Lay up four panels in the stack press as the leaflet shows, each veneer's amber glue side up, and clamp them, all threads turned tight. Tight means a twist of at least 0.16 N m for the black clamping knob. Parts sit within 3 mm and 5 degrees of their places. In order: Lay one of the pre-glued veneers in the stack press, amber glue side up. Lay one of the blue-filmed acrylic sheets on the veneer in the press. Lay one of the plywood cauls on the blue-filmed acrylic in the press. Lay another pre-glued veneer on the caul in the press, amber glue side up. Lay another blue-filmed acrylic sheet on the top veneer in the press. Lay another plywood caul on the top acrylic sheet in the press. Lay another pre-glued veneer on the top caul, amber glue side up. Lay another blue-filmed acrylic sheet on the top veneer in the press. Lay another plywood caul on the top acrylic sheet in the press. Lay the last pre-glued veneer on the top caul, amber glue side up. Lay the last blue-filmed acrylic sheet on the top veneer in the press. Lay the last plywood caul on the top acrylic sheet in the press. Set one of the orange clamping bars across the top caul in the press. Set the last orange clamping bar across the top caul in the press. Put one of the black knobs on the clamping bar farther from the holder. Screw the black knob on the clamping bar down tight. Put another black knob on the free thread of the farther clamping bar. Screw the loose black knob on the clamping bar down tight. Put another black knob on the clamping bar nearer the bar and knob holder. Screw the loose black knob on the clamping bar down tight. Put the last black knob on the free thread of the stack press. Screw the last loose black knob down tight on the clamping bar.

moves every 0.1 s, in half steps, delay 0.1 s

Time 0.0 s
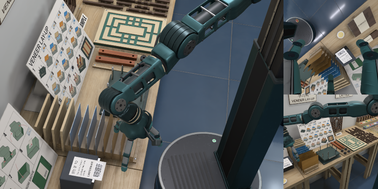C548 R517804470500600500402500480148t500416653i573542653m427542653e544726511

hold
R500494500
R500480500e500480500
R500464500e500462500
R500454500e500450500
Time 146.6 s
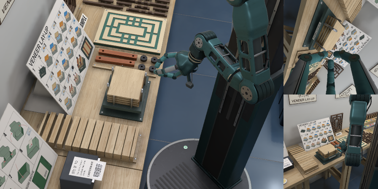C548 R544825578419557514444418509019t500482653i515509652m485509653e619777518

B483500500
R488502492502500498500 B497500494
B502500483
B502500469
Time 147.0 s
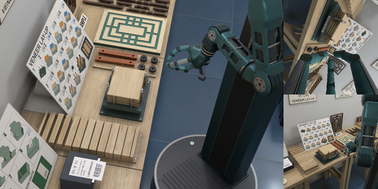C548 R553825585418556513445417510019t500482653i515509652m485509653e626777523

B500500456
B500500446
B499500436
B500500429
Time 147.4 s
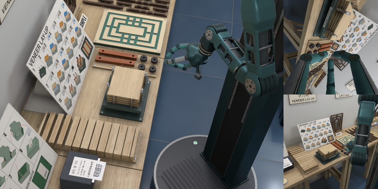C548 R554825592421556523446417515019t500482653i515509652m485509653e620777522

B500500425
R496502498 B500500423
B500500422
B500500423
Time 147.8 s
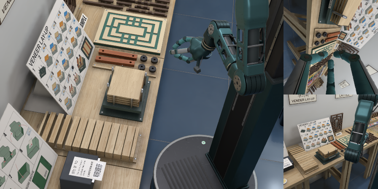C548 R560825605428556540450417527019t500482653i515509652m485509653e610777523

B500500428
B500500435
B500500444
B500500454
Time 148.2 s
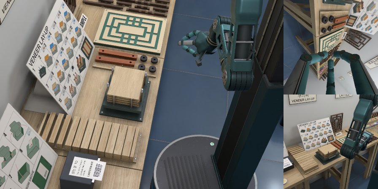C548 R569825617438556554457417537019t500482653i515509652m485509653e600777526

B500500466
R500500500 B500500479
hold
hold
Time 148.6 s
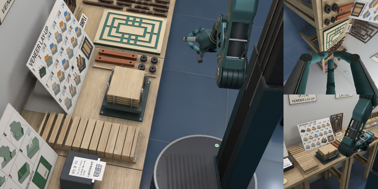C548 R574825622444556561461417541019t500482653i515509652m485509653e596777528

hold
hold
hold
hold
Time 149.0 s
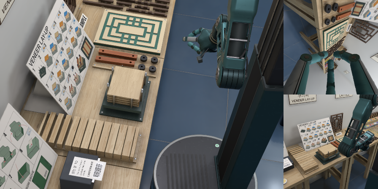C548 R574825622444556561461417541019t500482653i515509652m485509653e596777528

R490506502494504506500
R476512504488512514500t500497500i503502500m497501500
R454522507476522522500t500492500i508504500m493504500
R432532509463530529500t500488500i511506500m490506500
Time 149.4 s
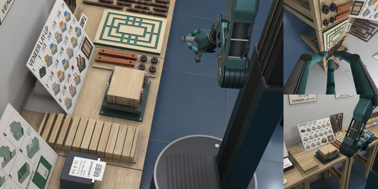C548 R572826622444556561467418546020t500481653i516509652m484509653e598778529

R412538514451540533500t500491500
R400540516443548533500
R392538518437552527500
R390536520436554519500
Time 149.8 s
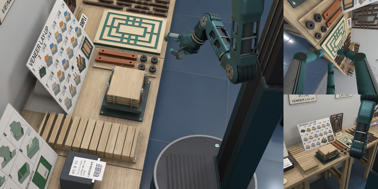C548 R555834624448564557501434575043t500470653i526515652m475514653e608783543

R388532522436556509500
R388528522436558503500
R392524522438560497500
R396522522442562491500
